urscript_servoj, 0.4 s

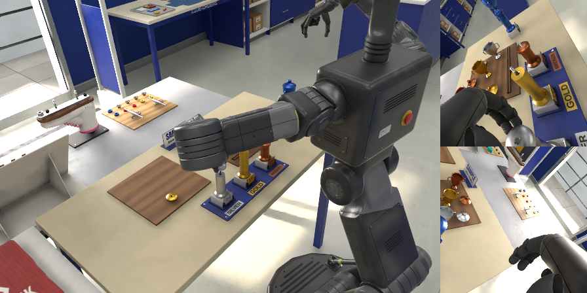R joints 74 57 -38 74 90 -92 -32, 519 -397 377, 1 0 -100, 71 71 0, 69, tips 15 5 124, 23 89 126, 7 88 126, -10 40 66, -21 39 60. L joints 18 102 -43 128 112 -33 -47, 283 316 173, 0 0 -100, -50 87 0, 34, tips 15 -22 124, 24 -72 125, 7 -70 125, -10 -42 56, -22 -42 51. Torso joints 390. Base. Camera -517 865 926, 67 -47 -58, -60 -80 -6
servoj([1.2904, 0.9974, -0.6718, 1.2955, 1.5722, -1.6033, -0.5527]) # right
rq_move(72) # right
set_thumb([0.015, 0.005, 0.124]) # right
set_index([0.023, 0.089, 0.126]) # right
set_middle([0.007, 0.088, 0.126]) # right
set_ring([-0.010, 0.040, 0.066]) # right
set_little([-0.021, 0.039, 0.060]) # right
servoj([0.3160, 1.7725, -0.7587, 2.2357, 1.9607, -0.5787, -0.8167]) # left
rq_move(164) # left
set_thumb([0.015, -0.022, 0.124]) # left
set_index([0.024, -0.072, 0.125]) # left
set_middle([0.007, -0.070, 0.125]) # left
set_ring([-0.010, -0.042, 0.056]) # left
set_little([-0.022, -0.042, 0.051]) # left
set_torso([0.390])
set_base([0.000, 0.000, 0.0000])

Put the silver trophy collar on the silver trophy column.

rq_move(71) # right
set_thumb([0.015, 0.004, 0.124]) # right
set_index([0.024, 0.089, 0.126]) # right
set_middle([0.007, 0.088, 0.125]) # right
servoj([0.3069, 1.7589, -0.7613, 2.2290, 1.9430, -0.5736, -0.8126]) # left
rq_move(202) # left
set_thumb([0.016, -0.032, 0.123]) # left
set_index([0.023, -0.066, 0.124]) # left
set_middle([0.007, -0.065, 0.124]) # left
set_ring([-0.011, -0.042, 0.056]) # left
set_base([0.000, 0.000, -0.0004])
